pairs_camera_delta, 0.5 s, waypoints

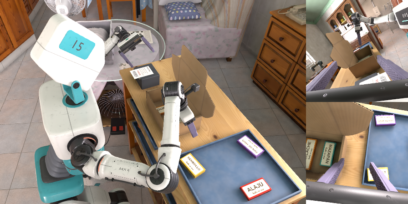R 154 104 1129, 32 56 76, 39 65 -65, 81. L -60 -238 1410, 50 66 -56, -80 59 -3, 128. Base. Camera 1856, 0 -71 -71

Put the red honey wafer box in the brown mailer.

R: position x=+102 y=+115 z=-69 rotation rx=+0.3 ry=+0.8 rz=-0.3 | base forward=+0 left=+0 turn_left=+0.0
